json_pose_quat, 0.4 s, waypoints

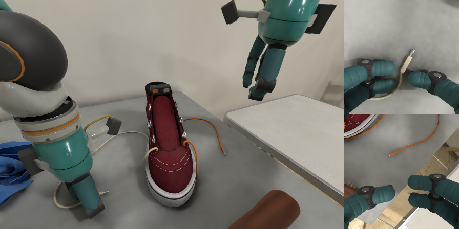R 421 -215 958, 18 -1 -98, 83 -54 16, 14, tips 0 -16 129, 12 15 130, -12 15 131. L 378 91 803, -1 0 -100, -84 -55 0, 14, tips 0 16 129, 12 -15 131, -12 -15 130. Base. Head -12 30. Camera 197 -19 1061, 85 -18 -50, -21 -98 0
{"right": {"position": [0.421, -0.215, 0.958], "rotation": [0.048, 0.873, 0.479, 0.078], "gripper": 0.014, "thumb": [0.000, -0.016, 0.129], "index": [0.012, 0.015, 0.130], "middle": [-0.012, 0.015, 0.131]}, "left": {"position": [0.378, 0.091, 0.803], "rotation": [0.000, -0.879, 0.477, 0.003], "gripper": 0.014, "thumb": [0.000, 0.016, 0.129], "index": [0.012, -0.015, 0.131], "middle": [-0.012, -0.015, 0.130]}, "base": [0.000, 0.000, 0.000], "head": [-0.209, 0.526]}

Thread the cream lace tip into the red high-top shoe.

{"right": {"index": [0.012, 0.015, 0.131]}, "left": {"position": [0.377, 0.091, 0.799], "rotation": [0.003, -0.880, 0.474, 0.001], "gripper": 0.012, "thumb": [0.000, 0.015, 0.130], "index": [0.012, -0.015, 0.130], "middle": [-0.012, -0.014, 0.130]}}
